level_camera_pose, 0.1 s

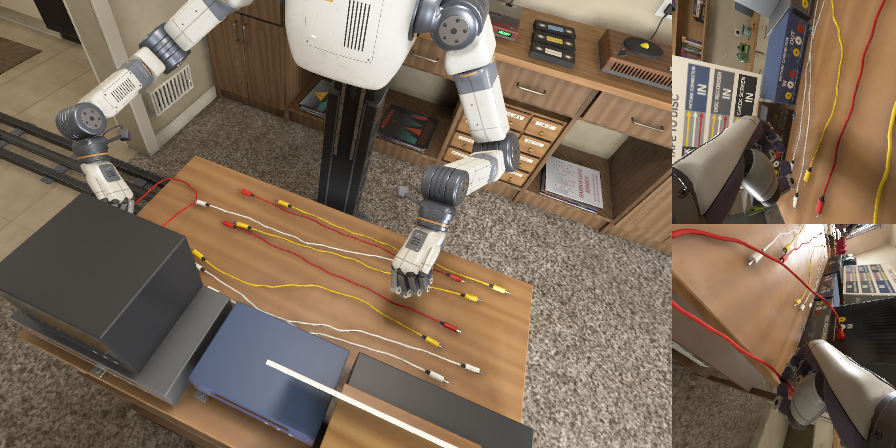R -446 739 534, -32 84 -43, 88 9 -47, 1, tips 18 35 106, 18 57 108, 6 45 62, -10 43 55, -22 42 51. L 233 671 356, 33 85 -41, 78 0 62, 5, tips 18 -33 106, 18 -62 108, 6 -43 74, -10 -40 66, -21 -39 59. Camera 1572, 8 79 61, 99 -10 0
R389685384468584457588509453001t500500500i500500500m500500500r500500500l500500500 L558668339533585459578500562005t500500500i500500500m500500500r500500500l500500500

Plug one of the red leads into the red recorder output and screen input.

R399685379471584455591511461000t501507496i501494496l501499501 Lt500500501i500500499
